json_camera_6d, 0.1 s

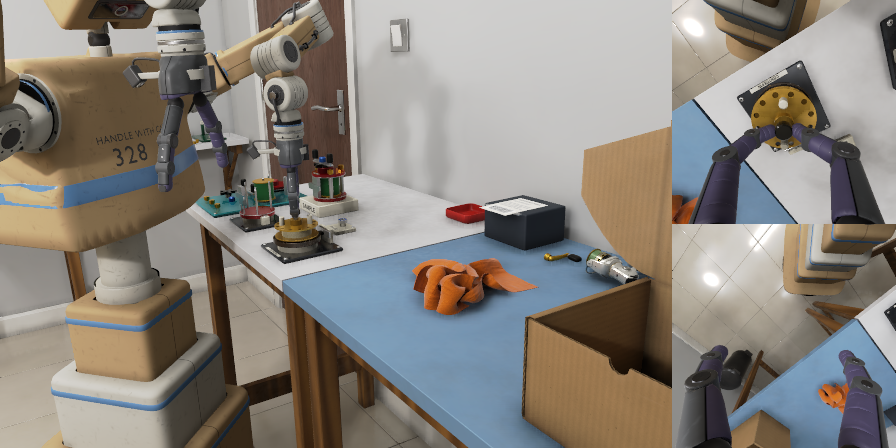R -189 -75 816, 5 96 29, 31 -29 91, 126, tips 0 -74 146, 0 74 147. L -85 -30 1248, 5 96 29, -3 -29 96, 15, tips 0 16 145, 0 -16 146. Base. Camera 1236, -5 -96 -29
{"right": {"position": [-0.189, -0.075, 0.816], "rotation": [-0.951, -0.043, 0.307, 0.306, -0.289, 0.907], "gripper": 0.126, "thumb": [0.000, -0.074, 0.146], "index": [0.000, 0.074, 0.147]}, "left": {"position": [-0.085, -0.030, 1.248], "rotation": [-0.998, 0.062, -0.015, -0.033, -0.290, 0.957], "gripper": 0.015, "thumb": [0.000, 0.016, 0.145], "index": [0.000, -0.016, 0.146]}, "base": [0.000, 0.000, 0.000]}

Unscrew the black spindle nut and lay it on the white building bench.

{"right": {"position": [-0.189, -0.075, 0.816], "rotation": [-0.951, -0.042, 0.307, 0.306, -0.289, 0.907], "gripper": 0.126, "thumb": [0.000, -0.074, 0.146], "index": [0.000, 0.074, 0.147]}, "left": {"position": [-0.085, -0.031, 1.248], "rotation": [-0.995, 0.078, -0.069, -0.088, -0.278, 0.956], "gripper": 0.001, "thumb": [0.000, -0.006, 0.135], "index": [0.000, 0.015, 0.129]}, "base": [0.000, 0.000, 0.000]}
